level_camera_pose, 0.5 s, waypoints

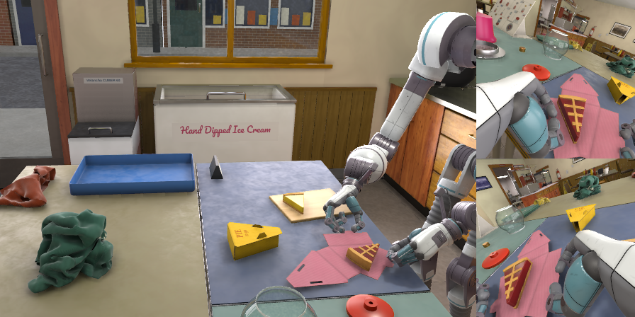R 358 693 1182, 18 65 -74, -97 0 -23, 12, tips 24 34 134, 26 77 135, 9 55 79. L 448 693 1064, -67 65 37, 49 0 87, 0, tips 25 -44 130, 28 -68 132, 9 -56 79. Base. Camera 722, 1 36 93, 100 -3 0
R590673546518565426403500477012t500500500i500500500m500500500 L612673516433565537549500587000t500500500i500500500m500500500 B500500500

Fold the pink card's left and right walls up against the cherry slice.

R590673545516570431403500477000t501510496i502490495 L611673516437570535549500587000t499496504i500503504m500501513
